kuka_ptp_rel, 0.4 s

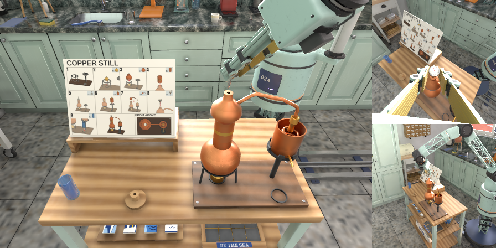R joints -28 38 84 -31 85 -40, 756 196 454, -9 -63 -78, -98 18 -4, 32. Torso joints 151. Base. Camera 1178 471 702, -52 -55 -65, -73 69 0

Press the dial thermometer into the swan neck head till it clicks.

PTP_REL {A1 0.16, A2 0.12, A3 0.23, A4 0.34, A5 -0.56, A6 -0.11}
GRIP(0.2)
